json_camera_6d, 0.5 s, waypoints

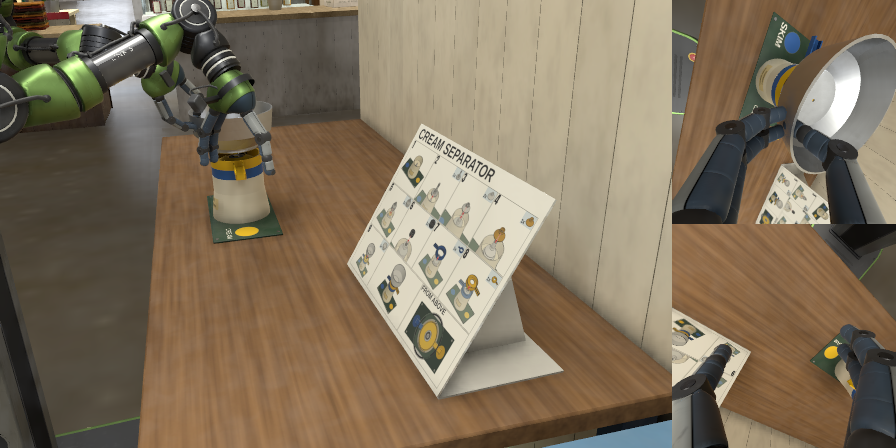R -169 -108 1081, 4 92 39, -84 -18 52, 120, tips 0 -69 146, 12 68 147, -12 68 147. L -307 -216 1344, 40 71 57, 73 -63 26, 0, tips 0 8 144, 12 -5 146, -12 -5 146. Base. Camera 545, -4 -92 -39
{"right": {"position": [-0.169, -0.108, 1.081], "rotation": [-0.548, 0.343, -0.763, -0.835, -0.184, 0.518], "gripper": 0.120, "thumb": [0.000, -0.069, 0.146], "index": [0.012, 0.068, 0.147], "middle": [-0.012, 0.068, 0.147]}, "left": {"position": [-0.307, -0.216, 1.344], "rotation": [-0.544, -0.313, 0.778, 0.735, -0.625, 0.262], "gripper": 0.000, "thumb": [0.000, 0.008, 0.144], "index": [0.012, -0.005, 0.146], "middle": [-0.012, -0.005, 0.146]}, "base": [0.000, 0.000, 0.000]}

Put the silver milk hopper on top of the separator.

{"right": {"position": [-0.169, -0.108, 1.081], "rotation": [-0.548, 0.343, -0.762, -0.835, -0.185, 0.518], "gripper": 0.120, "thumb": [0.000, -0.068, 0.146], "index": [0.012, 0.069, 0.147], "middle": [-0.012, 0.068, 0.147]}, "left": {"position": [-0.307, -0.203, 1.348], "rotation": [-0.543, -0.314, 0.778, 0.732, -0.632, 0.256], "gripper": 0.000, "thumb": [0.000, -0.020, 0.126], "index": [0.012, 0.018, 0.133], "middle": [-0.012, 0.018, 0.133]}, "base": [0.000, 0.000, 0.000]}
